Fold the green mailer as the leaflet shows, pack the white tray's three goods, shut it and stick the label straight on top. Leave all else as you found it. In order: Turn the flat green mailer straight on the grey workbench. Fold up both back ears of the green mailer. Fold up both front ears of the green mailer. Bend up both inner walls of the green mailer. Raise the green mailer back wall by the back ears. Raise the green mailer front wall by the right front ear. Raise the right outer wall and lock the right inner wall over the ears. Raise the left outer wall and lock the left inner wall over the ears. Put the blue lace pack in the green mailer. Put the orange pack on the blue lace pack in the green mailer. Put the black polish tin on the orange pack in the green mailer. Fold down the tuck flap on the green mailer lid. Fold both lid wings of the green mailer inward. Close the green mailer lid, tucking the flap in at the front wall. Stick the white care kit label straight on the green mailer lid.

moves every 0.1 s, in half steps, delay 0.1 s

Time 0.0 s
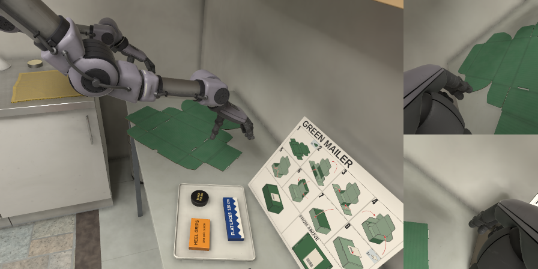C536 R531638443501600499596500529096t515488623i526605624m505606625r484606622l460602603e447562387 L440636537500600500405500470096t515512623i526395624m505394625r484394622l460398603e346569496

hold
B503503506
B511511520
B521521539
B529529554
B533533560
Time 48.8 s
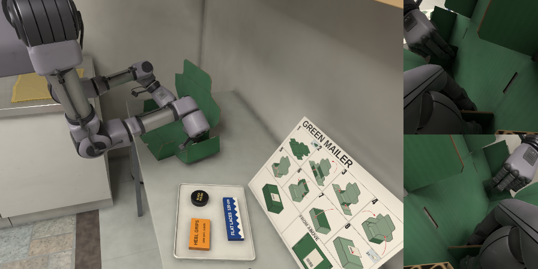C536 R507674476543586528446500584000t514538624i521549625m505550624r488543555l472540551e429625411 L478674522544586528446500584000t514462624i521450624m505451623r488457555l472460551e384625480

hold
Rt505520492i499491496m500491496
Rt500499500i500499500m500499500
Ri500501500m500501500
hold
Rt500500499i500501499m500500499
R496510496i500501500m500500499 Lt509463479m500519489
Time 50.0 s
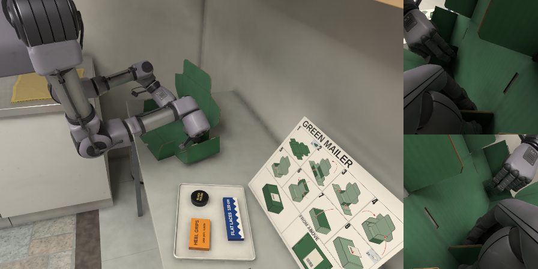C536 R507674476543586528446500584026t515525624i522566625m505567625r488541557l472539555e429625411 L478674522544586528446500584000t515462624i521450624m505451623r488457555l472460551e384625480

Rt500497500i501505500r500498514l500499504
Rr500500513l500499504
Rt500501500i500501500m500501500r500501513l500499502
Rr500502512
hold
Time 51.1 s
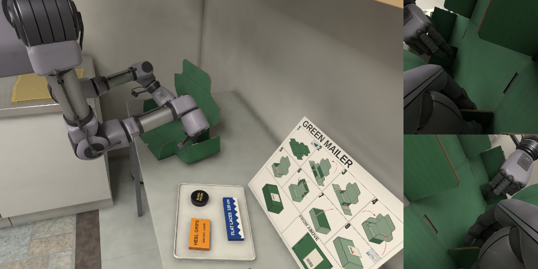C536 R503667473540586530445497583033t515523624i523571625m505571625r489541575l473538559e425626408 L477674522543586528446500584000t515462624i521450624m505451623r488457555l472460551e384625480

R430426451505496507500r500499492
R419444446503496508500r500498493
R432466454r500499496
R464486477502498504500
Lm500518490
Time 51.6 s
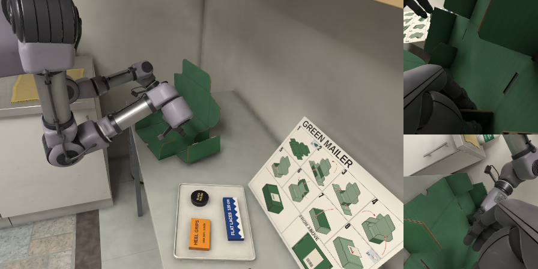C536 R486652462536587534443491582033t515523624i523571625m505571625r489540567l473538559e412625401 L477674522543586528446500584000t515462624i521450624m505451623r488457555l472460551e385625480

hold
Lt509462478
hold
hold
R496502500
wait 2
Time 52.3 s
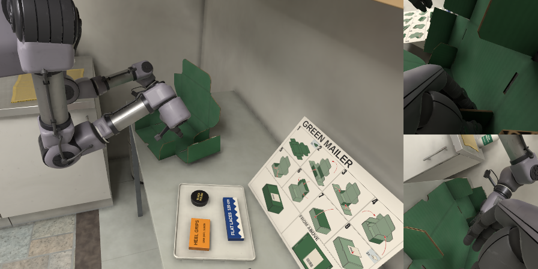C536 R486652462535587535443490581033t515523624i523571625m505571625r489540566l473538559e412625400 L477674522543586528446500584000t515462624i521450624m505450624r488457555l472460551e384625480

hold
R490518495503500494500
R481534490507500489500
R475544486509500485500
R477542486510500483500
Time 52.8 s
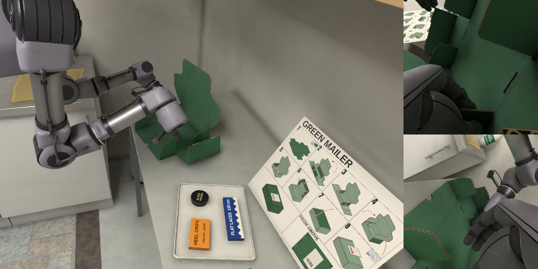C536 R484656461539584538442491581033t515523624i523571625m505571625r489540566l473538559e406624396 L477674522543586528446499584000t515462624i521450624m505451624r488457555l472460551e384625480

R479542488508500481500
R479540490508502479500
R485526493
R492510495503500494500
hold
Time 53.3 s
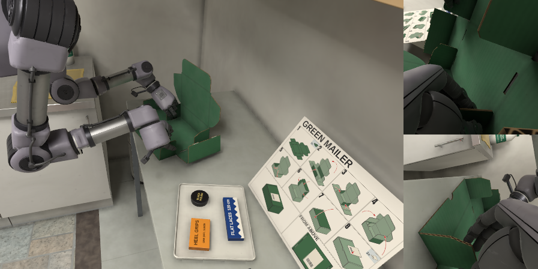C536 R480665458551575542442494581033t515523624i523571625m505571625r489540566l473538559e397622391 L477674522543586528446500584000t515462624i521450624m505451624r488457555l472460551e384625480

hold
Rt500502500i500498500m500498500
Rt500505500i499494500m500495500
Rt500505500
Rt500505500i499494500m500495500
Rt500505500i499494500m500495500
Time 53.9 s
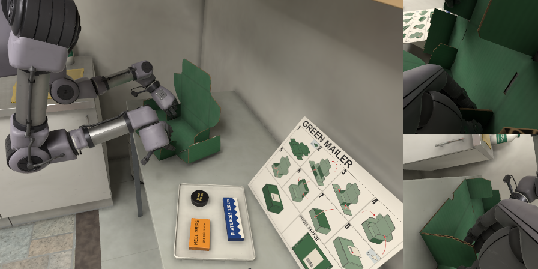C536 R480664458551574543441494581023t515528624i522565626m505566625r489540566l473538559e397622391 L477674522543586528446500584000t515462624i521450624m505451624r488457555l472460551e384625480

Rt500504500i499494500m500495500
Rt500504500i499494500m500495500
Rt500504500i499494500m500495500
Rt500505500i499494500m500495500
Rt500505500i499494500m500495500
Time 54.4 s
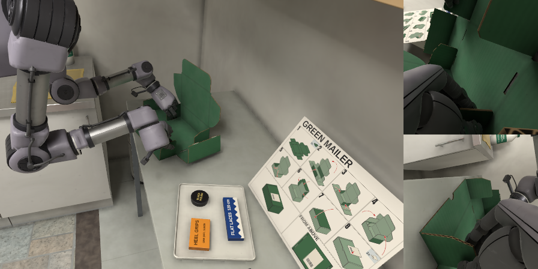C536 R480664458551574543441494581008t515534625i521556626m505559625r489540566l473538559e397622391 L477674522543586528446500584000t515462624i521450624m505451624r488457555l472460551e384625480

Rt500505500m500495500
Rt500505500i500497499m500495500
Rt500508497i499493497m500497498
Rt502522490i499486494m500491494r500500497l500500498
Rt505535481i498479490m500485490
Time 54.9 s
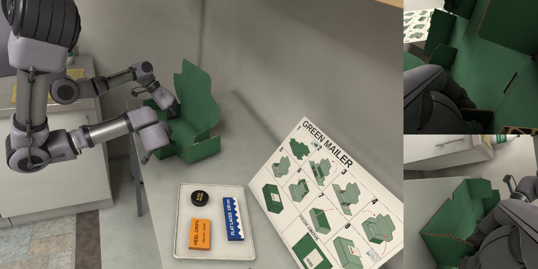C536 R480664458551574543441494581000t515538625i521552626m505553625r489540566l473538559e397622391 L477674522543586528446499584000t515462624i521450624m505451624r488457555l472460551e384625480

Rt506537479i498477489m500484490r500500497l500500497
Rr500500497
Ri498476488r500500497l500500498
Rr500500497l500500498
Rr500501497l500500498
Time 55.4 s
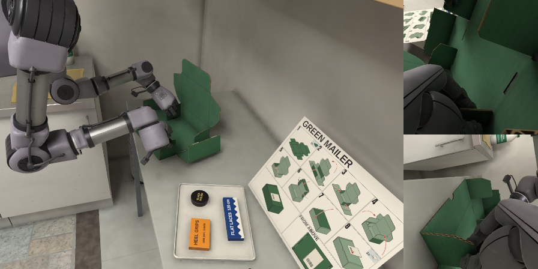C536 R480665458551574543441494581000t514540624i521551626m505552624r489540559l473538554e397622391 L477674522543586528446500584000t515462624i521450624m505451624r488457555l472460551e384625480

hold
R500500500500500502500r500501498l500501498
R502500500495500510500
R504498502488498519500r500501498l500501498
R506496505484498527500
R507496507481498530500
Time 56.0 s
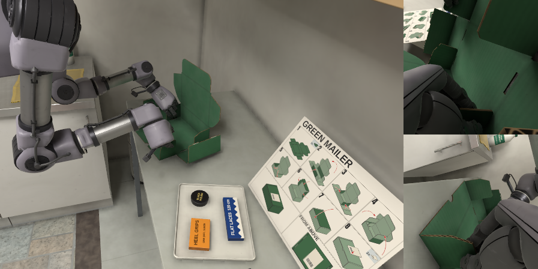C536 R480664459542583538441493581000t514540624i521551626m505552624r488542556l473539552e402623394 L477674522543586528446499584000t515462624i521450624m505451624r488457555l472460551e384625480

R505498507481500528500t507536479m500485491r500501499l500501499
R506498505484500523500 Lm500517491
R506498505486500521500
R506500505486500521500
R506500505486500521500
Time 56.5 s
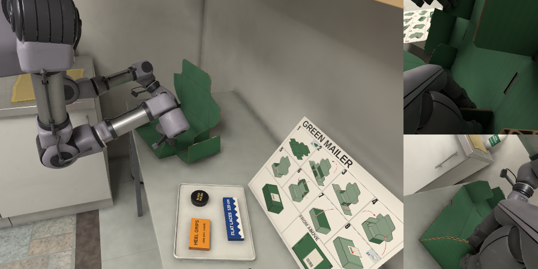C536 R482664460523594526443492581000t514540624i521551626m505552623r488543555l472540551e413625401 L477674522543586528446499584000t515462624i521450624m505451624r488457555l472460551e384625480

R507500507484500519500
R509500507484500519500
R509502509484500519500m500486493
R513502509482500522500
R517504514478502526500
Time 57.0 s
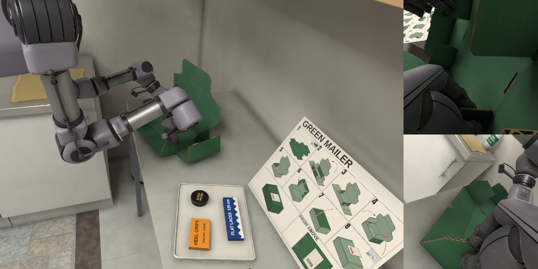C536 R483663461506599513444493582000t514540623i521552626m505552624r488543555l472540551e424625407 L477674522543586528446499584000t515462624i521450624m505451624r488457555l472460551e384625480

R522506518476500526500
R524508518478500522500
R528512521480500518500
R530518521483500512500
R530522521
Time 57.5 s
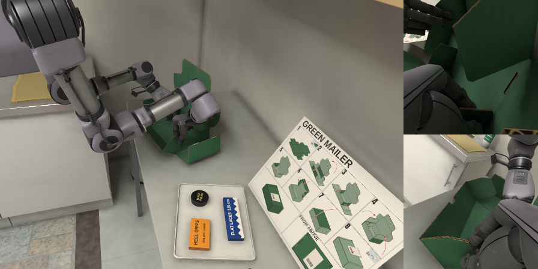C536 R490664466488599494445498583000t515541623i521552626m505553624r488543555l472540551e439622417 L477674522543586528446499584000t515462624i521450624m505451624r488457555l472460551e384625480

R526528518
R525532514503500494500t508535480i498475487m500484490
R521534512505500488500
R517536512507500487500
R515538509507500489500
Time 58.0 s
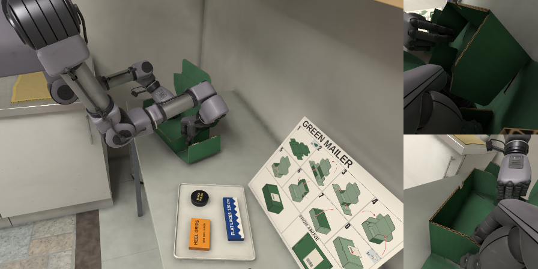C536 R496670470492600495445499583000t515541623i521552626m505553625r488543555l472540551e445621419 L477674522543586528446499584000t515462624i521450624m505451624r488457555l472460551e384625480

R510528505505500492500
hold
hold
L494512497505498492500t507465480i499513494m500516491
L492514495512496479500t507469484i499510495m500513493
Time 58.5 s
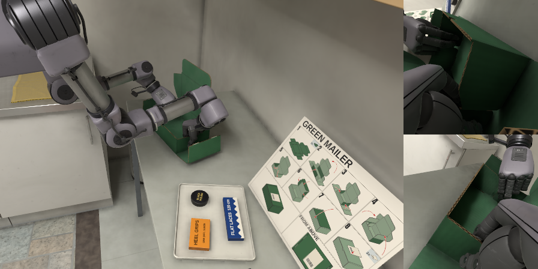C536 R498673471494600497445499583000t516541623i521552626m505553625r488543555l472540551e445621419 L477674522545584530446499584000t515461623i521449624m505450624r488457555l472460551e383625479

L492516495516496473500t506472487i499509496m500512494
L492516495516498473500t506475488i499508496m500511494
L492516495519498472500t506477489i499507497m500511494
L494516495516498473500t506478491i500506498
L497514494511500485500t506479491m500511494
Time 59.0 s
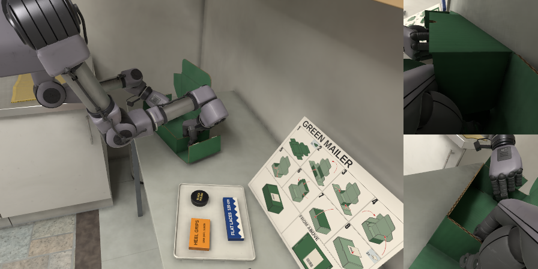C536 R498673471494600497445499583000t516541623i521552626m505553625r488543555l472540551e445621419 L477674522563564543444500583000t515461623i521448625m505449625r488457555l472460551e373626473

L499512494t506480492
L499514492t501483493i499509496m500510494
L499514492500500496500t501484494
L499512492
Rt506535481i498474487 Li499508497m500509495
